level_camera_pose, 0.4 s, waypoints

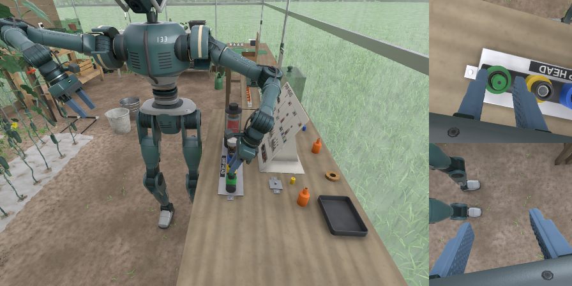R -466 345 729, 43 90 3, 9 -1 -100, 66. L 60 530 623, -43 90 2, 7 0 100, 30. Base. Camera 648, -1 56 83, 100 1 0
R383586432543590503509499400066 L515632406457590502507500600030 B500500500

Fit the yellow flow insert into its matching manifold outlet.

L517622405460591487471500596038
